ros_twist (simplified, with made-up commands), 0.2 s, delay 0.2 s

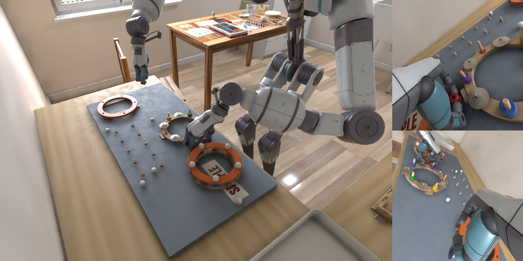R 615 -309 881, 2 1 -100, 57 82 2, 13, tips 24 34 133, 26 82 135, 9 54 93. L 599 122 774, 3 0 -100, -100 9 -3, 6, tips 24 -39 133, 26 -77 136, 9 -54 93. Base. Camera 989 676 1428, -43 -63 -64, -82 57 -1

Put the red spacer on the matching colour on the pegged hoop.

right_twist: {linear: {x: 0.000, y: -0.001, z: 0.011}, angular: {x: 0.00, y: 0.00, z: -0.07}}
right_gripper: {position: 0.017}
right_thumb: {thumb_x: -0.002, thumb_y: -0.017, thumb_z: 0.000}
right_index: {index_x: -0.002, index_y: 0.018, index_z: 0.000}
right_middle: {middle_x: 0.000, middle_y: 0.000, middle_z: 0.000}
left_twist: {linear: {x: 0.000, y: 0.000, z: 0.000}, angular: {x: 0.00, y: 0.00, z: 0.00}}
left_gripper: {position: 0.000}
left_thumb: {thumb_x: 0.002, thumb_y: -0.006, thumb_z: 0.000}
left_index: {index_x: 0.003, index_y: 0.005, index_z: 0.000}
left_middle: {middle_x: 0.000, middle_y: 0.000, middle_z: -0.009}
cmd_vel: {linear: {x: 0.000, y: 0.000}, angular: {z: 0.00}}
